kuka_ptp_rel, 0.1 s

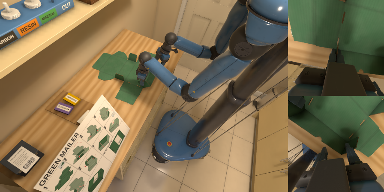R joints -20 -6 115 1 -98 -30, 410 -93 94, 18 8 -98, 76 -65 8, 60. L joints -19 7 93 0 -101 21, 454 84 52, -1 0 -100, 2 -100 0, 6. Torso joints 825. Base. Camera 246 745 889, 15 -55 -82, -92 -38 9

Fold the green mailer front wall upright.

R: PTP_REL {A1 -0.82, A2 1.30, A3 -1.18, A4 0.09, A5 -1.69, A6 -4.30}
L: PTP_REL {A1 0.74, A2 1.90, A3 -2.88, A4 1.15, A5 -1.71, A6 -0.48}
L: GRIP(0.3)
